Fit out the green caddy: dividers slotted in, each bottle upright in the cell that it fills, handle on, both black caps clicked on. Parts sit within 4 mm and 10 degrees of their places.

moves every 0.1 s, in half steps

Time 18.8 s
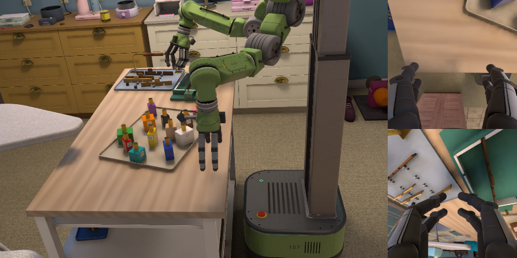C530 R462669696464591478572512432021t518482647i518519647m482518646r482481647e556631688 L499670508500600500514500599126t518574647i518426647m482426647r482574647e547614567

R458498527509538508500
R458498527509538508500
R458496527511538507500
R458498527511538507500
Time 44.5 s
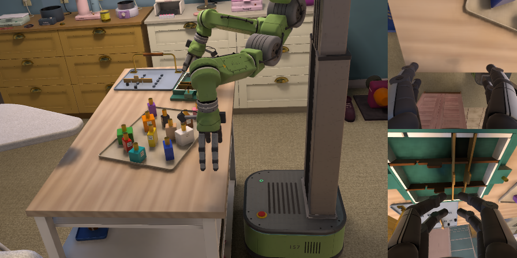C530 R479672681458591502478492403020t519482646i518518647m482517646r482483646e581628683 L499670507500600500514500599126t518574647i518426647m482426647r482574647e547614567

R403498545503500498500
R400502547r500499500
R403502547504500500500
R403502547
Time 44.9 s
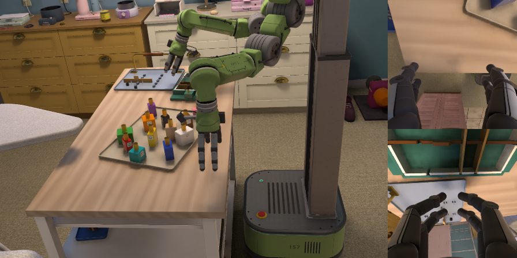C530 R456673691459591504479494403021t519481646i518519646m482518646r482482646e560628683 L499670508500600500514500599126t518574647i518426647m482426647r482574647e547614567

R403502547504500500500
R402504546504500500500
R402504546
R402504546503500501500
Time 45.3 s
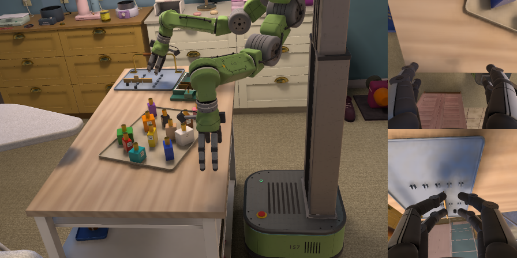C530 R438674699460591505479496402021t519481646i518519646m482518646r482482646e539622687 L499670508500600500514500599126t518574647i518426647m482426647r482574647e547614567

R405504544504500500500
R410504541
R416504539503500501500
R428510535503500501500
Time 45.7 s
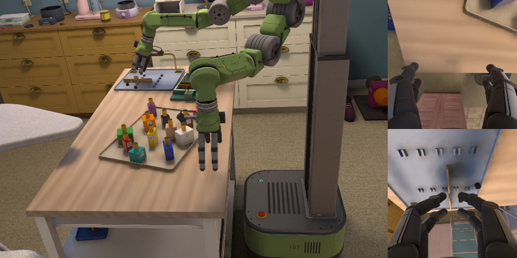C530 R417675709461592507479498402021t519481646i518519646m482518646r482482646e519612691 L499670508500600500514500599126t518574647i518426647m482426647r482574647e548614567

R442512527
R467510515503500501500
hold
hold
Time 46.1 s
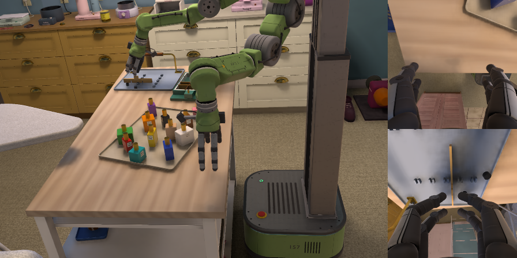C530 R410677711461592508479500402021t519481646i518519646m482518646r482482646e510603694 L499670508500600500514500599126t518574647i518426647m482426647r482574647e548614567

hold
hold
hold
R501512502501498502500t500505500i500495500m500496500r500505500
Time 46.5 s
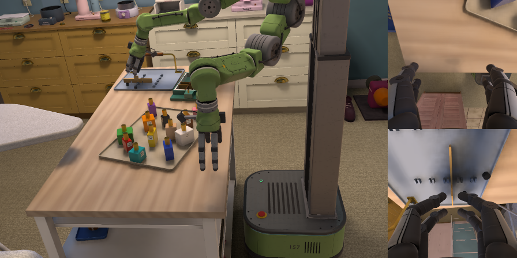C530 R410677711461592509478500402021t519481646i518519646m482518646r482482646e510603693 L499670508500600500514500599126t518574647i518426647m482426647r482574647e548614567

R501522502
R504526502i500495500
R503518501t500505500i500495500m500496500r500505500
R504512500i500495500m500496500r500505500
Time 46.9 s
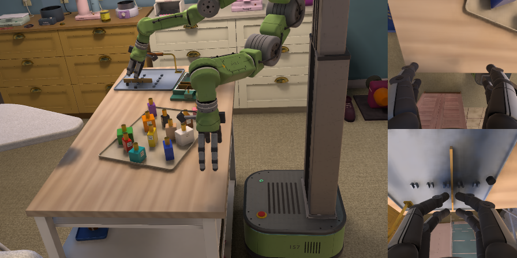C530 R410682711460591509479500402008t519488646i518513647m482513646r482487647e509603694 L499670508500600500514500599126t518574647i518426647m482426647r482574647e548614567

Rt500504500i500495500m500496500r500505500
Rt500505500i500495500m500496500r500505500
Ri500495500m500496500r500505500
R503494501t499500500i500499500m500496500r500505500
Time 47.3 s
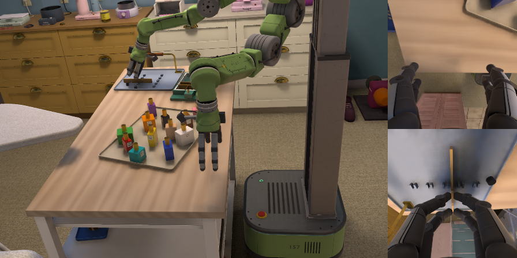C530 R410682711460591509479500402001t519492647i518509647m482509646r482493647e509603694 L499670508500600500514500599126t518574647i518426647m482426647r482574647e548614567

R505472501500502500500t500499500m500496500
R507450500500506500500t500501499i500497499m500498500r500501499
R519446496500518500500t500512495i500484493m500487494r500514493
R530458492498530501500t500522489i500471483m500474484r500527483
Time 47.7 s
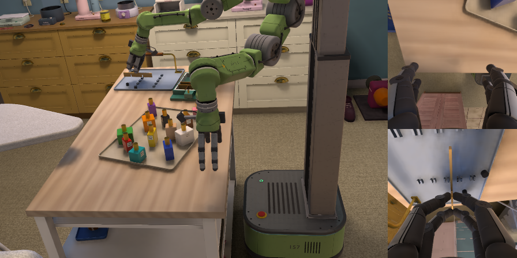C530 R412674711461591512471500404000t518492646i518507647m482507646r482495646e512605693 L499670508500600500514500599126t518574647i518426647m482426647r482574647e548614567

R538476490500538500500t500527483i500463474m500465475r500536474
R538486490501542502500t500526484m500466476r500534475
R538496490500542500500m500467477r500534476
R537498492500542500500e518518483
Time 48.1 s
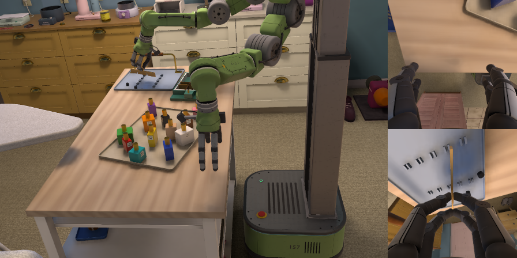C530 R420671709465591522445500416000t518494646i518507646m482506645r482496645e518610688 L499670507500600500514500599126t518574647i518426647m482426647r482574647e548614567

R537498492500542500500t500524485e515514482
R539500491502542499500e513512483
R538498490500540500500
R536498491501540502500
